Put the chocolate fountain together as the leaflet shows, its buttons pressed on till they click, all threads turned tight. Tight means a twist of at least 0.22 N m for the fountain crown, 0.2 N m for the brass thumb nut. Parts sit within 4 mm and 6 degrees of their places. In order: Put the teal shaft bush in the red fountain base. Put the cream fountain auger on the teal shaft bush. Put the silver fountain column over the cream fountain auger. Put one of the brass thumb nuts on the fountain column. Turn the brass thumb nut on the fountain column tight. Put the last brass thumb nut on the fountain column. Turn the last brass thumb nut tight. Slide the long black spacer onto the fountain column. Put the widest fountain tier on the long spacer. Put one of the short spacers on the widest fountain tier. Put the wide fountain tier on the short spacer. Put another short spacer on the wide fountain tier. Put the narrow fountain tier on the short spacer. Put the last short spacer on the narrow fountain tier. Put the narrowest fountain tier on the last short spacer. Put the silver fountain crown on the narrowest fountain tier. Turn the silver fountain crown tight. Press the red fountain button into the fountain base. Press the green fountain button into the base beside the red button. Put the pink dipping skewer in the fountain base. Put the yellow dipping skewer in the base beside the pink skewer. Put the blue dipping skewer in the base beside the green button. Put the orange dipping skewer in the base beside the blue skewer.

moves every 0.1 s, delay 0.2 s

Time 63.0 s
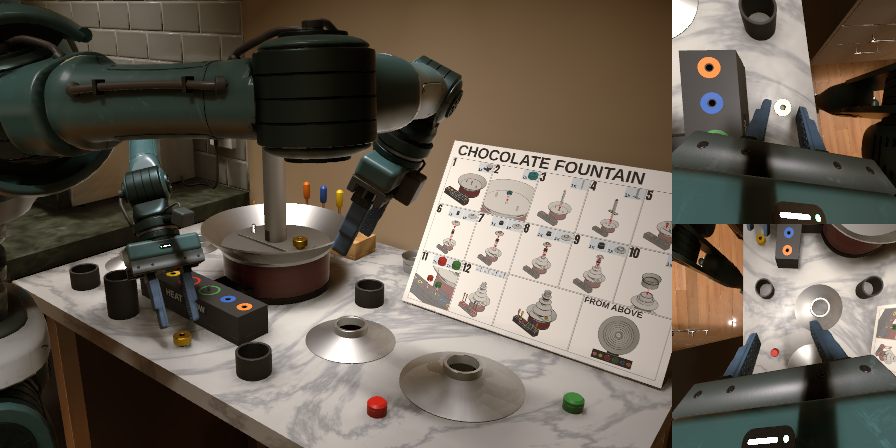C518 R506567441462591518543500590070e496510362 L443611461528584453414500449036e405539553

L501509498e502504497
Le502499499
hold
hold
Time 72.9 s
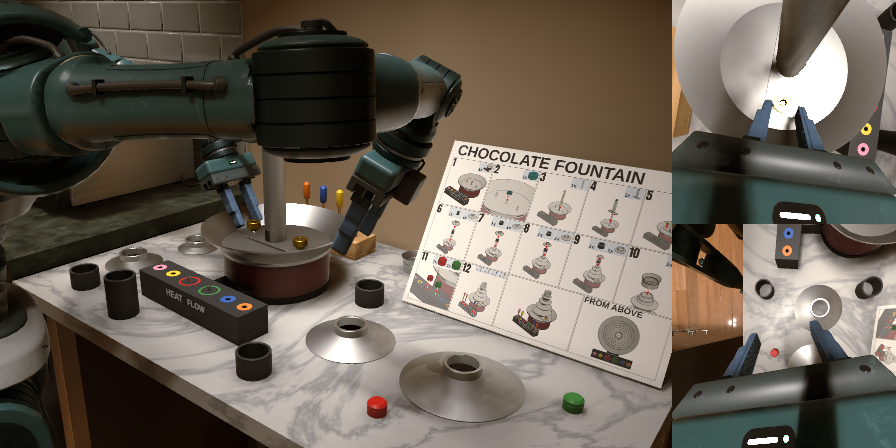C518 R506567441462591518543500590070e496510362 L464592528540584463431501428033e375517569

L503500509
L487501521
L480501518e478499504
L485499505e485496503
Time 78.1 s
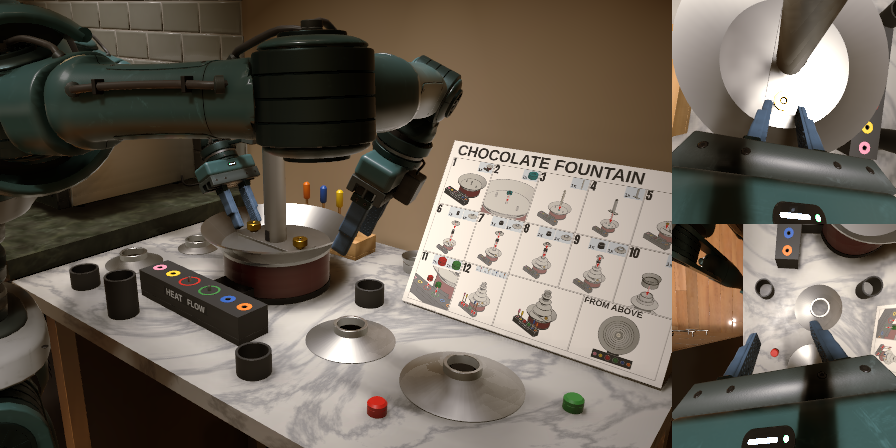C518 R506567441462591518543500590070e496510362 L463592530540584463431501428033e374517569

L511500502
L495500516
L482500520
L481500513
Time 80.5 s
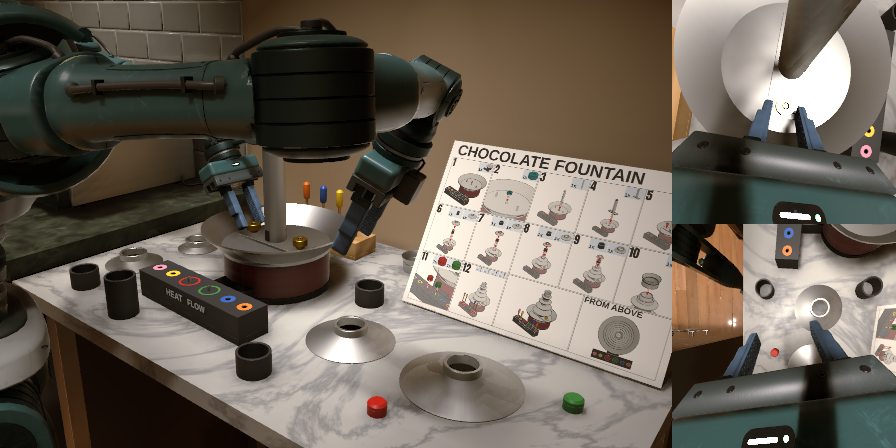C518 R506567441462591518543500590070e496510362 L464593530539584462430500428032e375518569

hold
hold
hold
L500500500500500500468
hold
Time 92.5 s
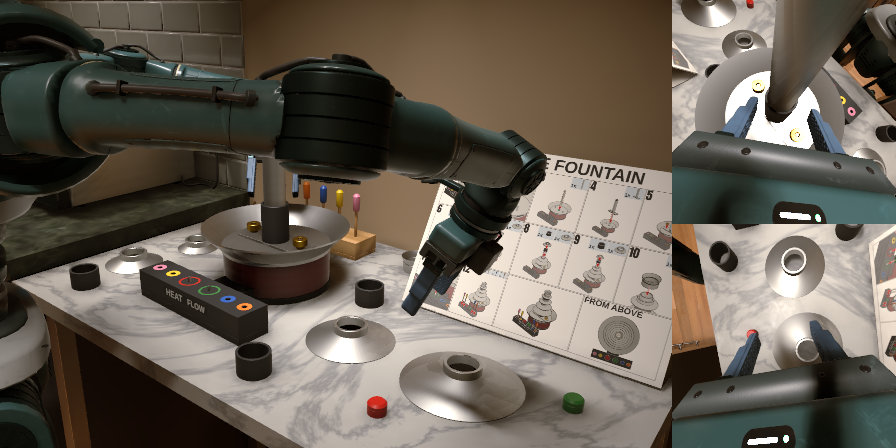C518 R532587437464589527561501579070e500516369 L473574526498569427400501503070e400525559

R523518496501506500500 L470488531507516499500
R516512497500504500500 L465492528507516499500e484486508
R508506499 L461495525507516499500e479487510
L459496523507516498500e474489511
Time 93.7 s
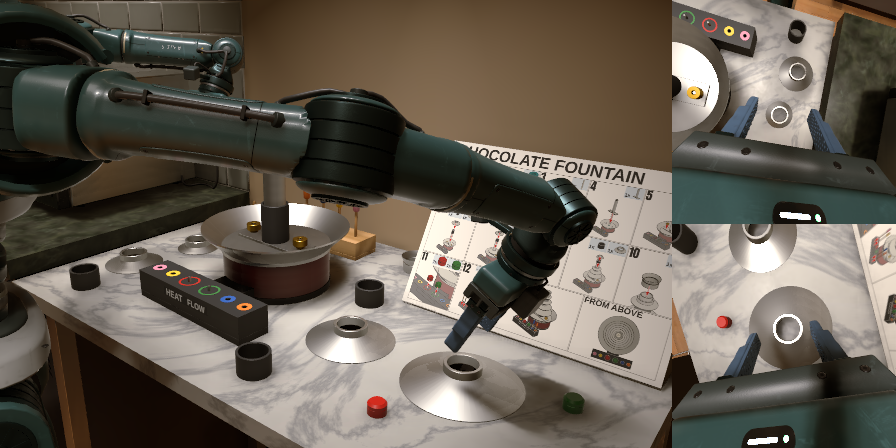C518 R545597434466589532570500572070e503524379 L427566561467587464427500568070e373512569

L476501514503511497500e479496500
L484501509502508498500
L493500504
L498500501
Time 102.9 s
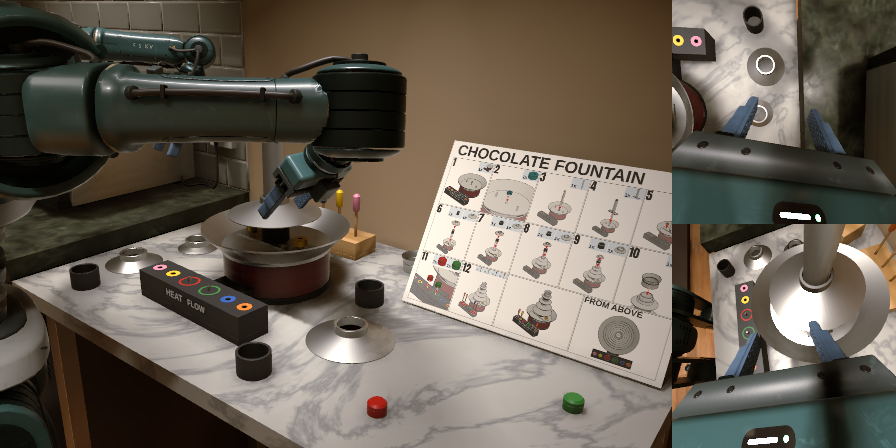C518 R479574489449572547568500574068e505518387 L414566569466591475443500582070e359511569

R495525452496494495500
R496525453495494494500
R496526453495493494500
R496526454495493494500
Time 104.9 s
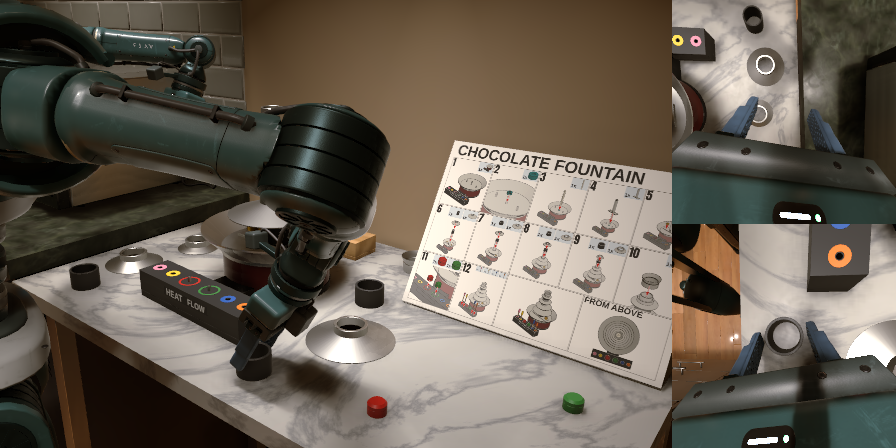C518 R471611444456587524549500587060e498525366 L414566569466591475443500582070e359511569

R500500500500500500460
R500500500500500500460
R500500500500500500460
R500500500500500500490
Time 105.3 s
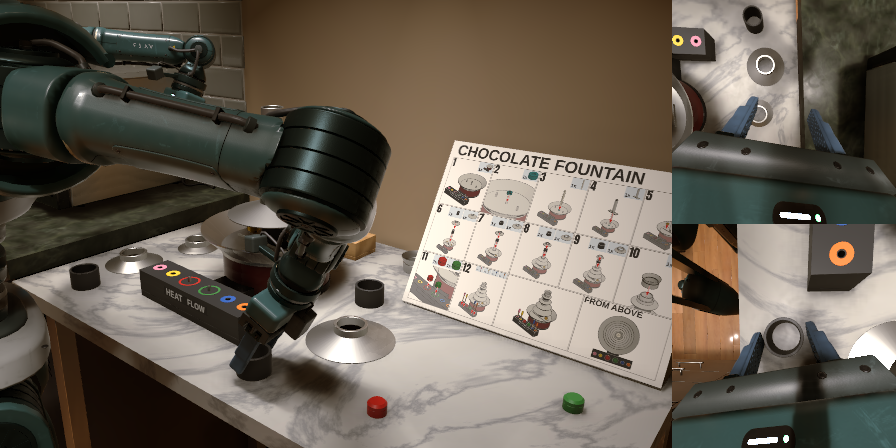C518 R471611444456587524549500587050e498525366 L414566569466591475443500582070e359511569

R500497500500500500490
R500486502500500500490
R501472505
R502462512
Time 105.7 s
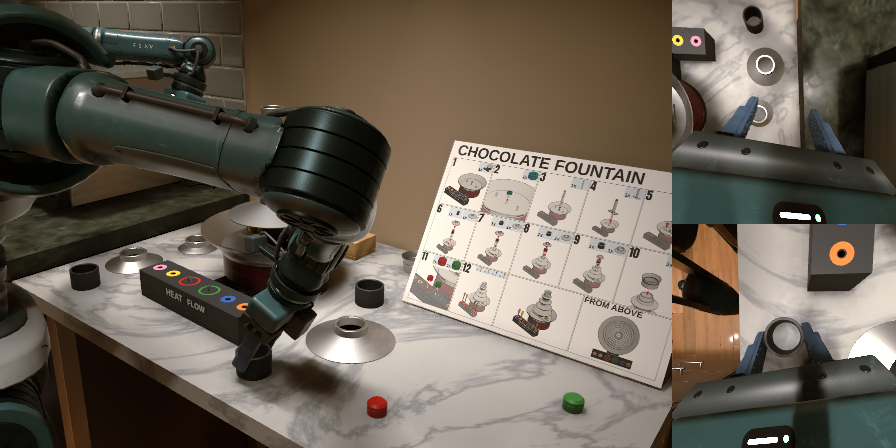C518 R471610444456587524549500587048e498524365 L414566569466591475443500582070e359511569

R502456519500500501500e504484506
R503455524e506484511
R503455525e506483514
R502456526501501500500e506482517
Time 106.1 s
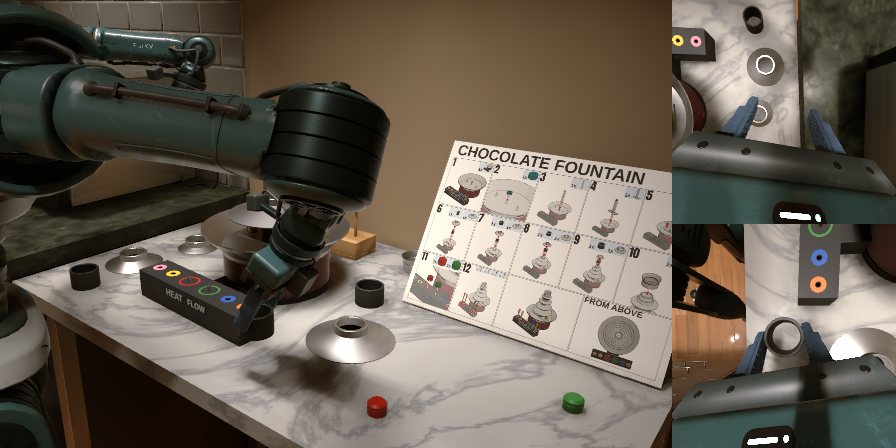C518 R472595449456586524549500587048e499519366 L414566569466591475443500582070e359511569

R502456527
R502457528
R502458529
R502459530500501500500
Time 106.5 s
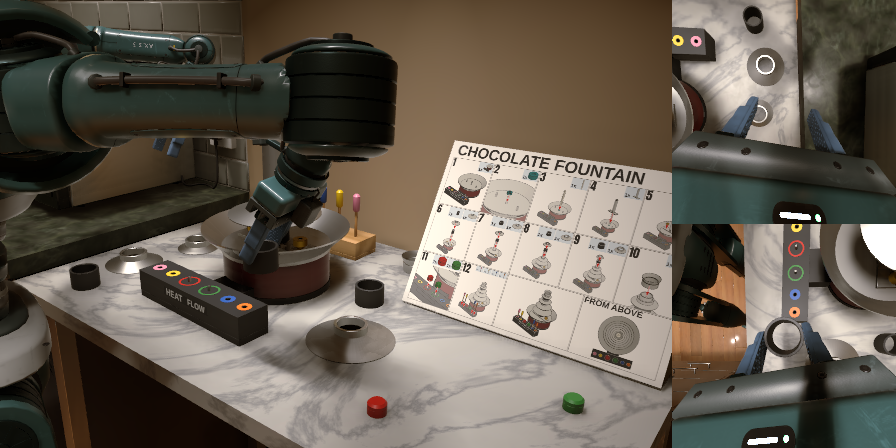C518 R473575460456586525549500587048e501512373 L414566569466591475443500582070e359510569

R501460532e502478530
R500461533e501479532
R499461534500500499500
R499461534
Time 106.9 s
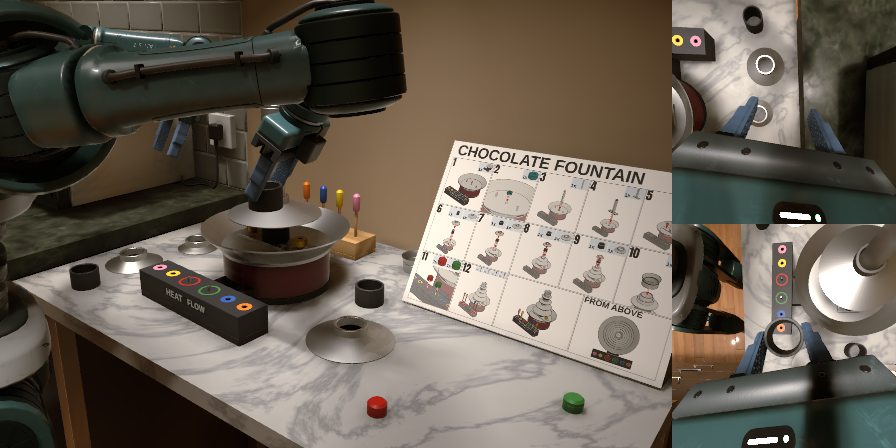C518 R474555476456586525550500587048e503501388 L414567569466591476443500582070e359511569

R499463534500500500500
R498464536
R497466538
R497469541e488484541
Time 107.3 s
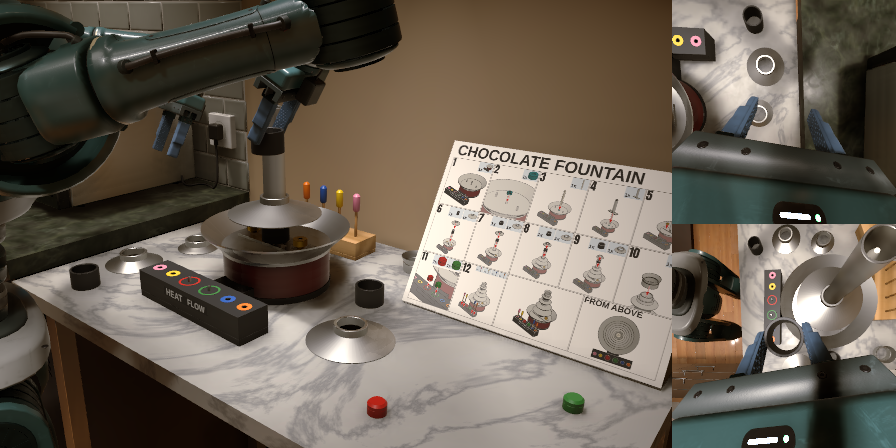C518 R474540489457587524550500587048e503496400 L414566569466591476443500582070e359511569

R498474543501500500500e485487543
R499482544501499500500e483493545
R500492543
R500503533
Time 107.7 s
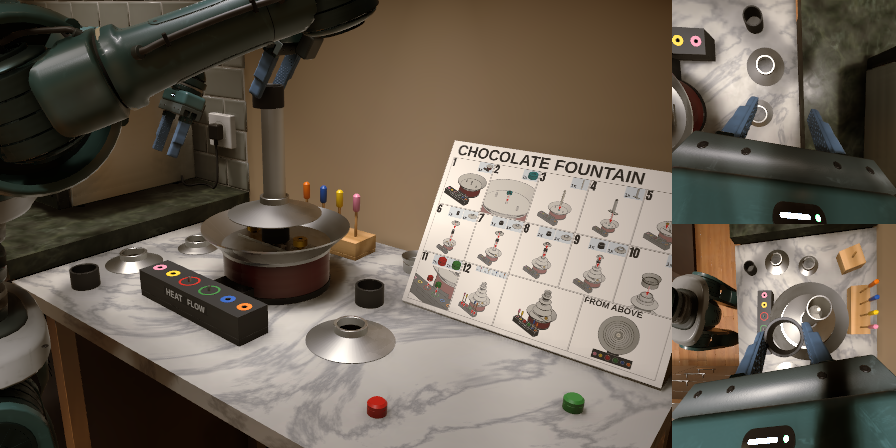C518 R472525509456587524549500587048e496489424 L414566569466591476443500582070e359511569

R501511519
R502509507
R501503501500500500500
hold
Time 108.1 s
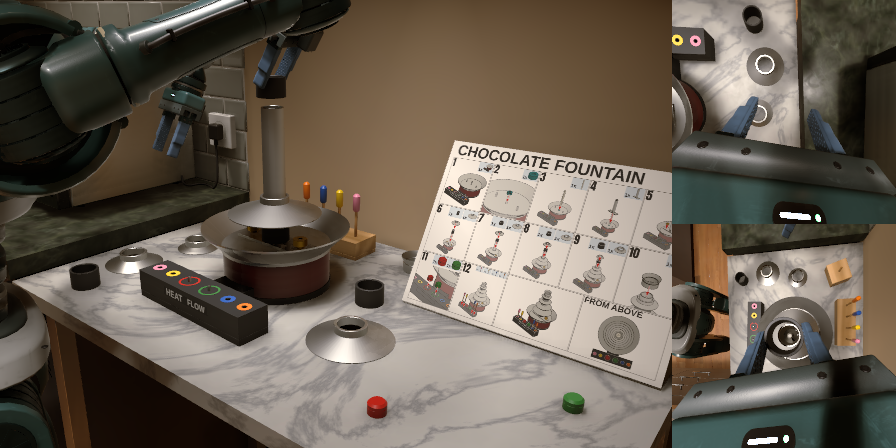C518 R472527522456587524549500587048e492491434 L414566569466591475443500582070e359511569

hold
R500503500500500500508
R500505500
R500506500
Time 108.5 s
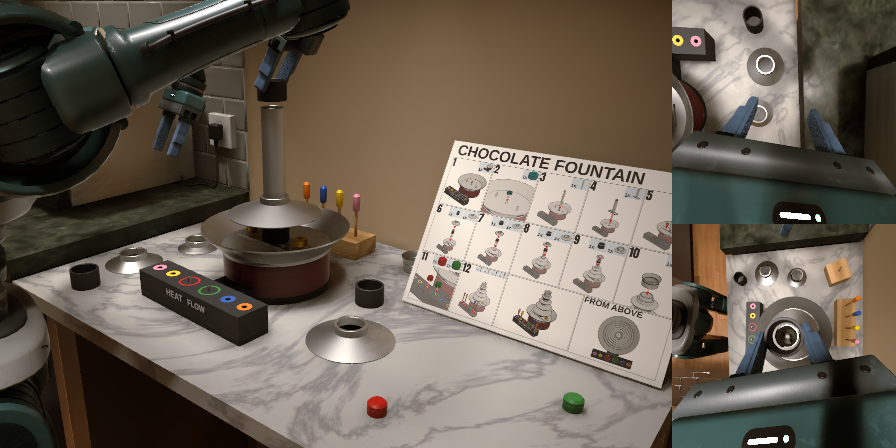C518 R472527522456587524549500587048e492491434 L414566569466591475443500582070e359511569

R500506500
R500510500
R500515500
R500524500502500503500
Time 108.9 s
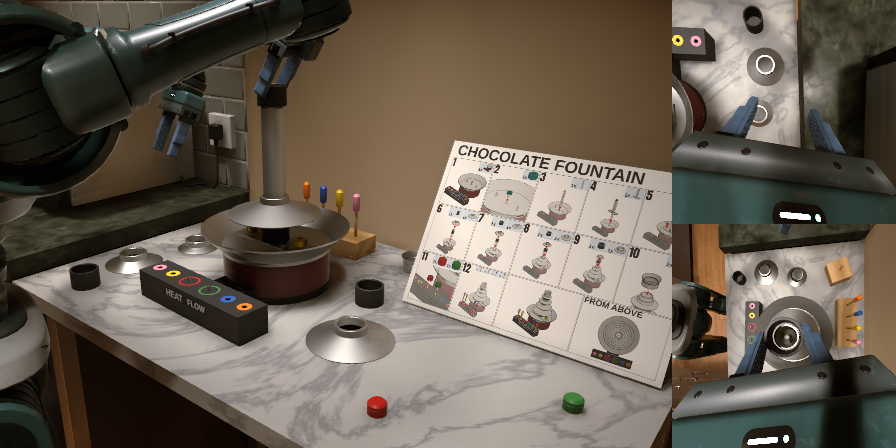C518 R472530522456587524549500587049e493493433 L414566569466591475443500582070e359511569

R500533500503500505500
R500539500504500507500
R500543500505500509500e511531492
R499544500505500509500e509533493
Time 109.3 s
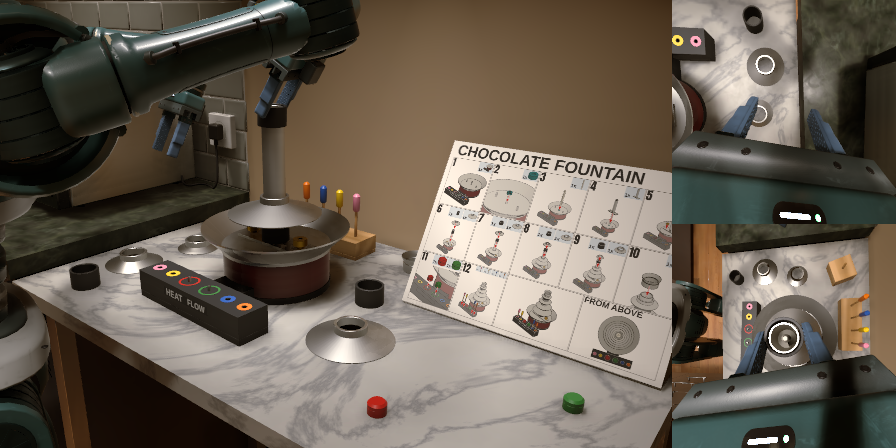C518 R472542522452583527549500587049e497502431 L414566569466591475443500582070e359511569

R499542500505500509500e506532495
R499535500504500507500e504529495
R500528500503500506500e502523496
R500521500e500515498
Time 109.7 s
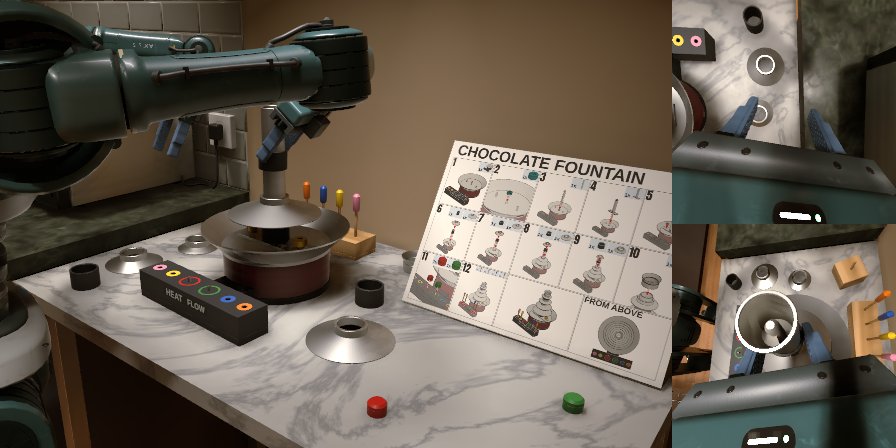C518 R472561522441574533549500587049e500516428 L414567569466591475443500582070e359511569

R500516500
R500507501
hold
hold
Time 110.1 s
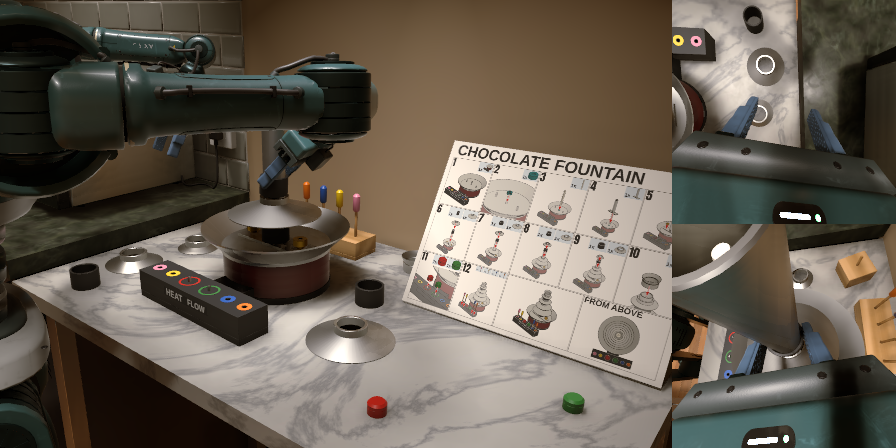C518 R472568522438571534549500587049e500520428 L414566569466591475443500582070e359511569

hold
R501502500500500500521
hold
hold
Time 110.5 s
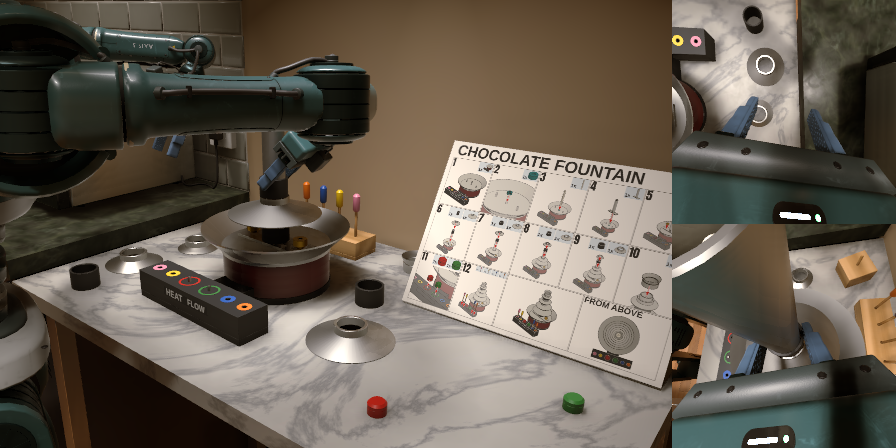C518 R472569522438571534549500587049e500521428 L414566569466591475443500582070e359511569

hold
hold
hold
hold
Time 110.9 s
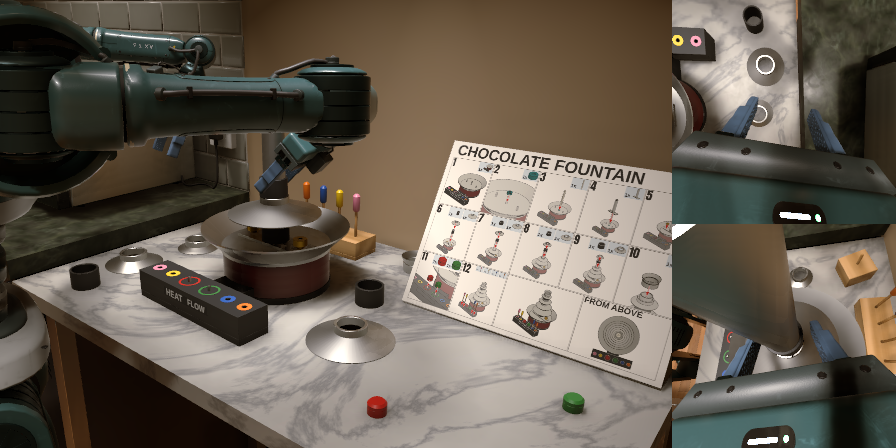C518 R472569522438571534549500587070e500521428 L414566569466591475443500582070e359511569

hold
R503493497
R510481494
R518479486499500499500
R525489474498500498500
R527503465498500496500
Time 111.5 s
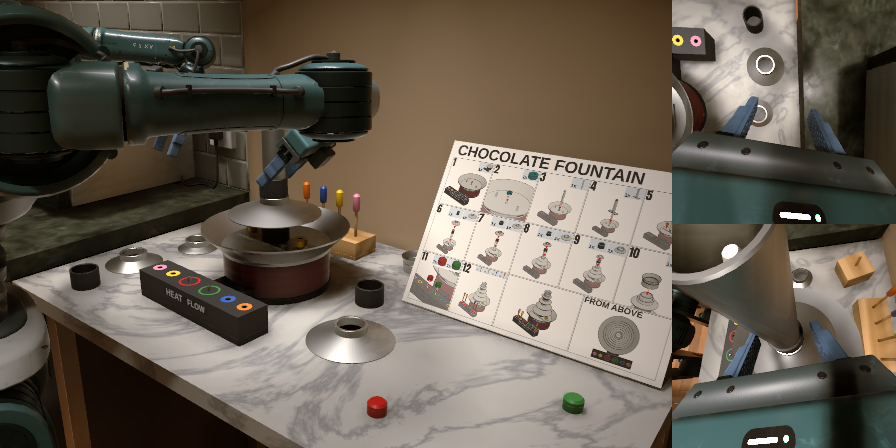C518 R475564520438571534549500587070e501518425 L414566569466591475443500582070e359511569

R527515460497500495500
R524524459497500495500
R522529459497500495500e506501468
R521530460497500494500e504501472
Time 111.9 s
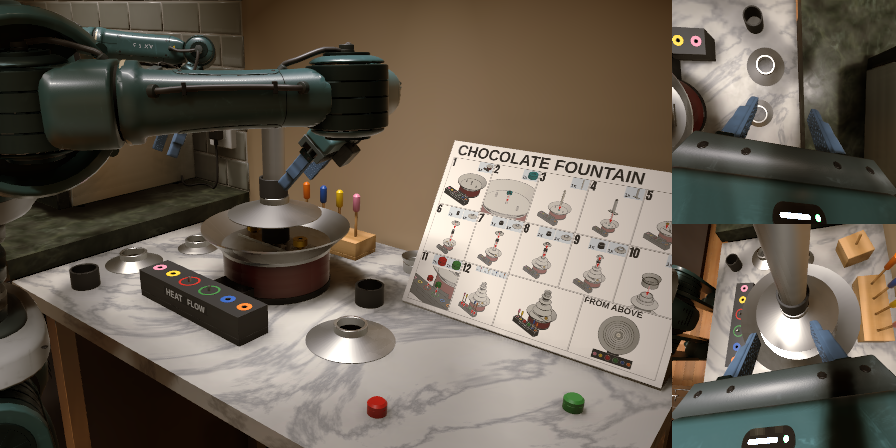C518 R487567504443576532549500587070e505518411 L414566569466591475443500582070e359511569

R522530461496500494500
R521532461496500494500
R521532461497500495500
R521531463497500495500
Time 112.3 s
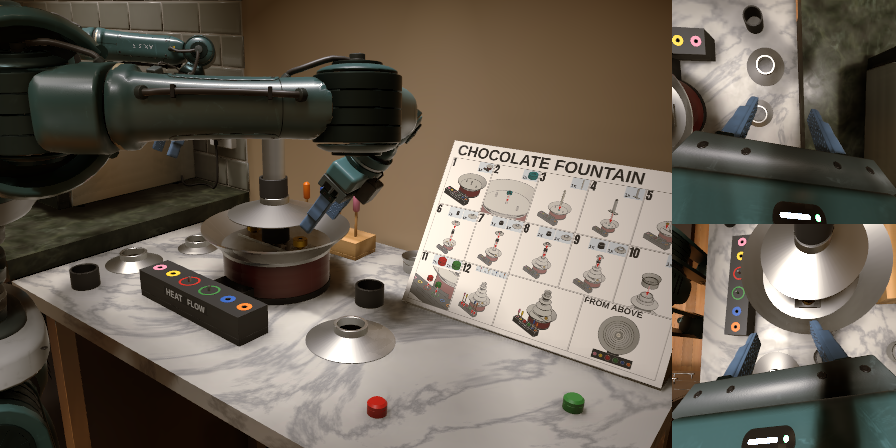C518 R496580486450582528549500587070e506520398 L414566569466591475443500582070e359511569

R520531464497500495500
R518526470497500495500
R513519477
R508511486499500498500
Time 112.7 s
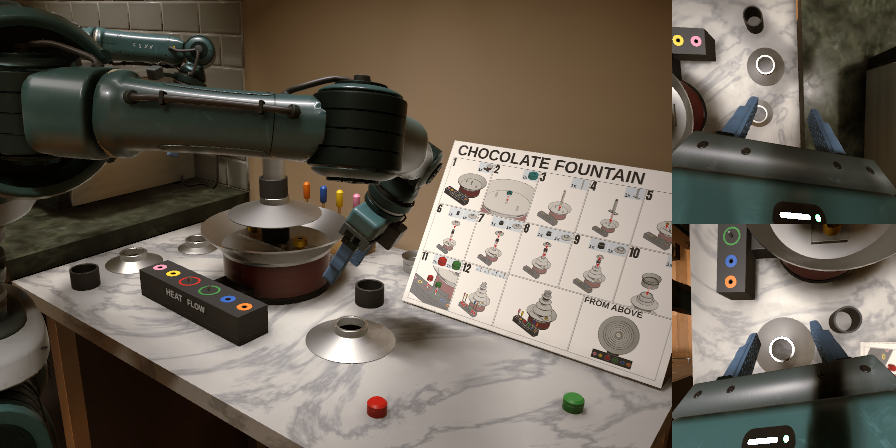C518 R505594470457587525549500587070e505523388 L414566569466591475443500582070e359511569

hold
hold
hold
R501500500
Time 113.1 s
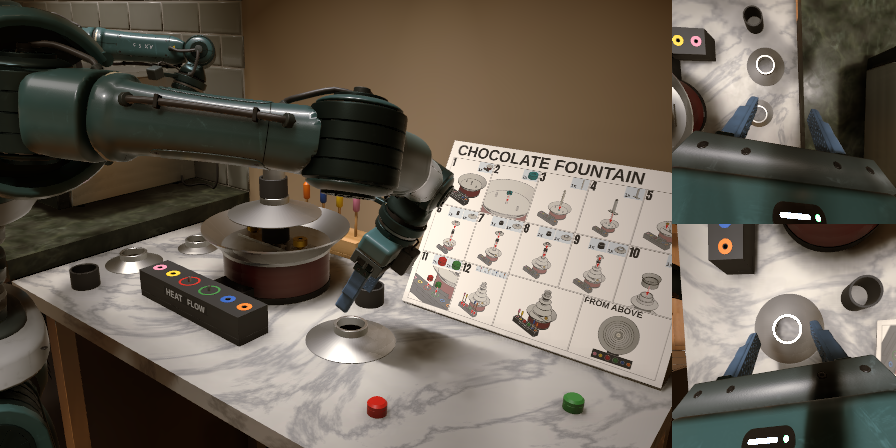C518 R508598465459588523549500587070e504524386 L414566569466591475443500582070e359511569

R500501500500500500491
R498508502
R495516505
R495519505e500506508
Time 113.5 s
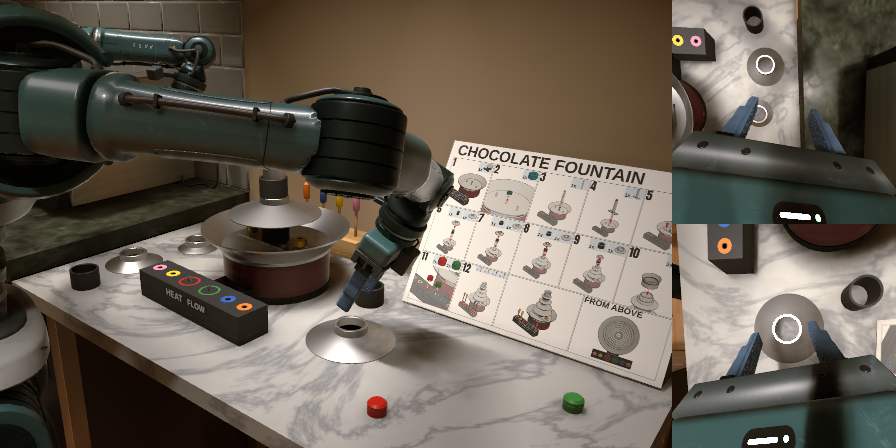C518 R508600465459588523549500587061e504525387 L414566569466591475443500582070e359511569

R495520503500499499500e500506508
R496518502e500506507
R497515502
R498507501
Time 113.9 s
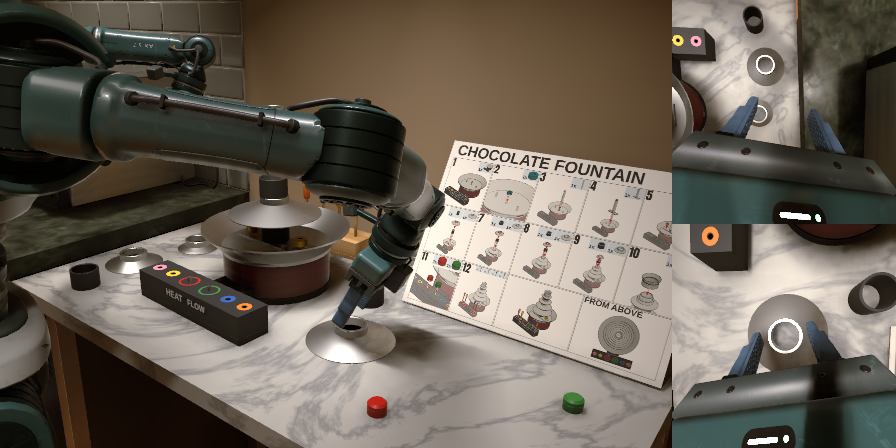C518 R506608467459588523548500588061e504528390 L414566569466591475443500582070e359511569

R500502500
R500500500
hold
R500500500500500500460
R500500500500500500460
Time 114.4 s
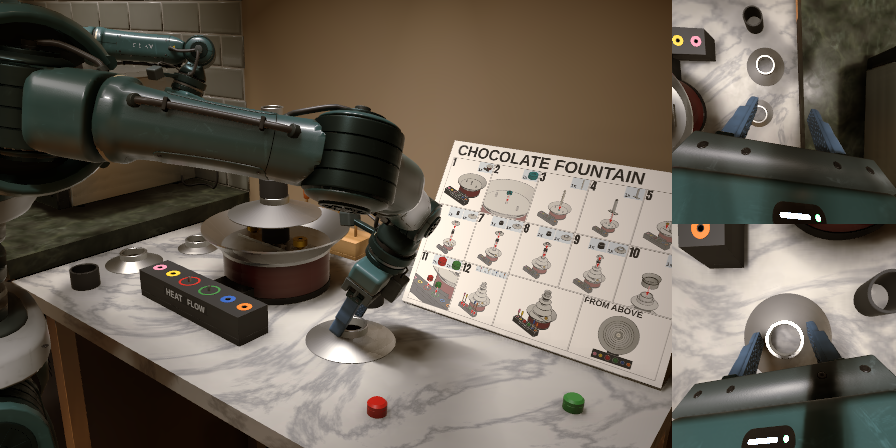C518 R505610467459588523548499587061e504529391 L414566569466591475443500582070e359511569

R500500500500500500460
R500500500500500500490
R500497500500500500490
R500485501500500500490
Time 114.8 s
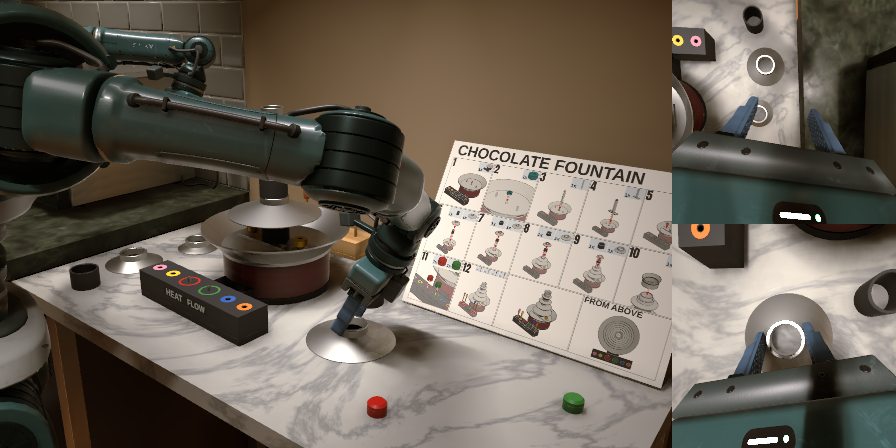C518 R505610467459589523548500588051e504529391 L414566569466591475443500582070e359511569

R499469503
R496457507
R493451510500501501500
R493448512
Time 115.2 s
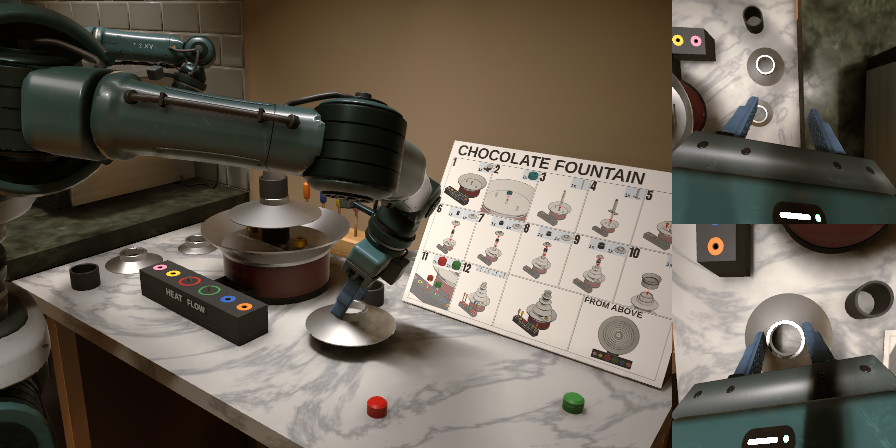C518 R504598469460589523548499587051e505523389 L414566569466591475443500582070e359511569

R493447513e500475502
R492448513500500500500
R491449514499501500500
R490449515
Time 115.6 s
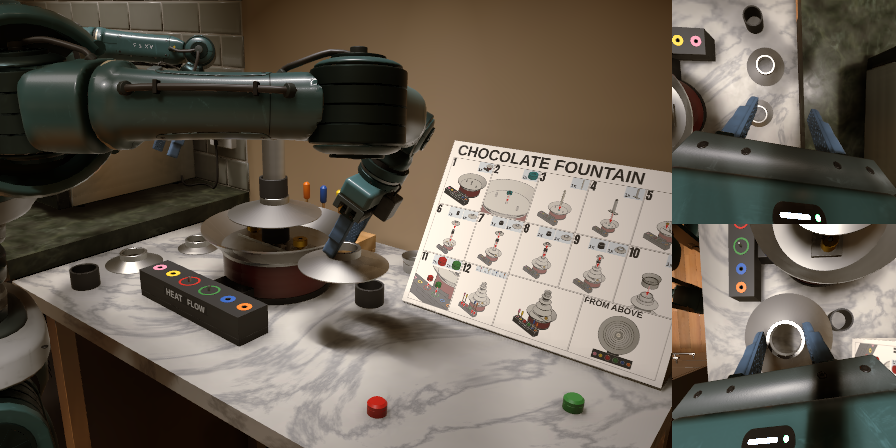C518 R501575474459588523549500587051e505513389 L414566569466591475443500582070e359511569

R490449516
R490450517501500500500
R489451518501501500500e497477516
R488452520e495474518
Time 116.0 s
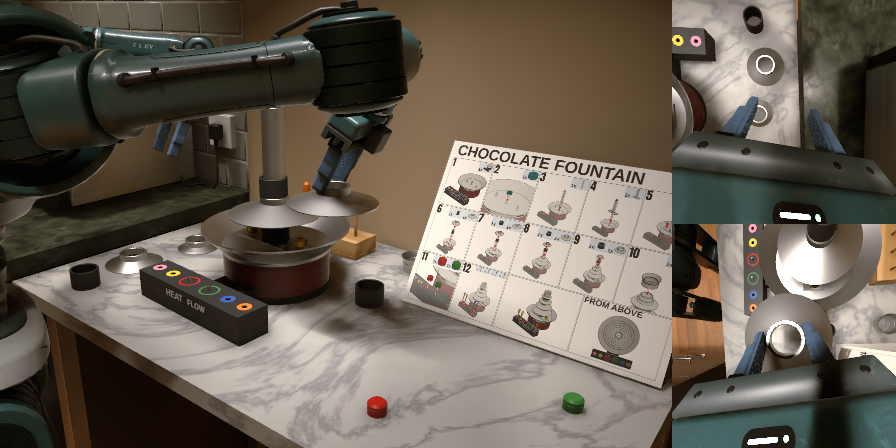C518 R497553481460588523550500587051e505504394 L414566569466591475443500582070e359511569

R486454523
R483458528
R480462532
R478467535
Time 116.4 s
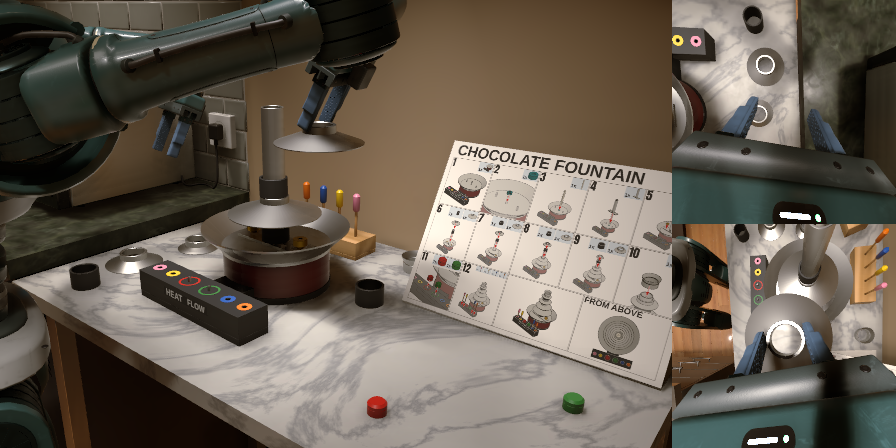C518 R490533492460588524551500586051e502494404 L414566569466591476443500582070e359511569

R476473538
R474485542501499500500
R473498543501498500500e483495542
R477508539e484500537
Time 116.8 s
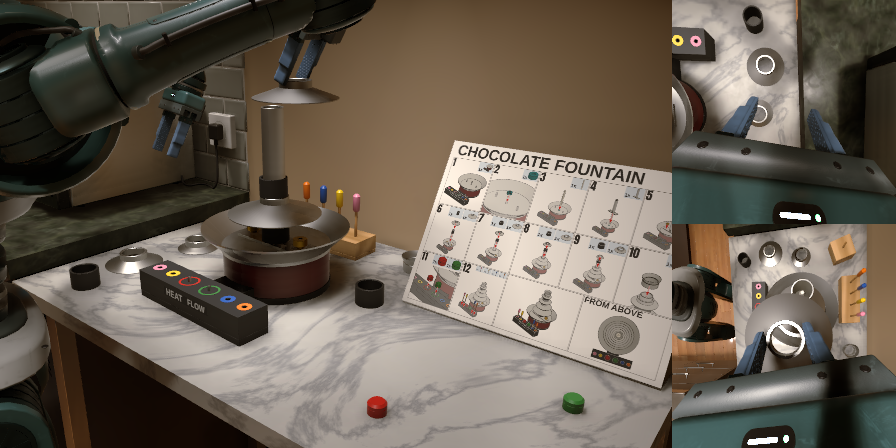C518 R480521508460588523550500587051e496488422 L414566569466591476443500582070e359511569

R483512530500499500500e487504529
R490517517
R497519506
R500512500
